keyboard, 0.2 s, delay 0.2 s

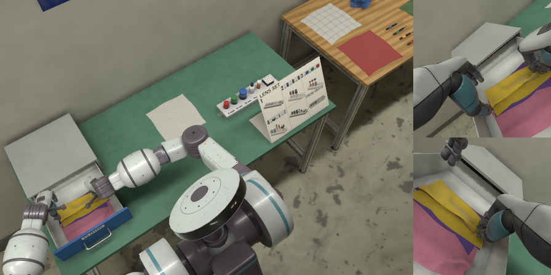R -600 1685 752, 0 100 0, -70 0 72, 0, tips 21 46 154, 30 63 155, 6 60 154. L -761 1600 648, 0 100 0, 44 0 -90, 70, tips 21 -12 153, 30 -103 154, 5 -103 154. Base. Camera 1742, -4 85 53, 100 5 0

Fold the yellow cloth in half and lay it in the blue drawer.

R> z46 thumb 0 -8 0 index 0 10 -1 middle 0 4 -1
